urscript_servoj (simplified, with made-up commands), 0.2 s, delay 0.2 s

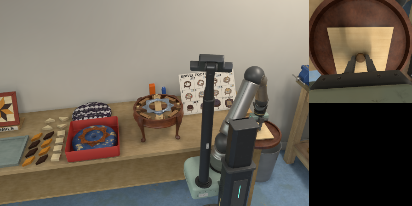R joints 63 23 13 123 -9 36 -43, 297 -326 40, 0 0 -100, -1 -100 0, 29. Torso joints 408. Base. Camera -1092 526 1224, 84 -11 -53, -16 -99 -5
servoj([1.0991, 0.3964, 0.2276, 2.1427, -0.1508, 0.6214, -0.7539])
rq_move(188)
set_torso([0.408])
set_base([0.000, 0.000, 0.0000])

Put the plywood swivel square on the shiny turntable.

servoj([1.0928, 0.2927, 0.2529, 2.1305, -0.1075, 0.7348, -0.7586])
rq_move(211)
set_base([0.000, 0.000, -0.0001])
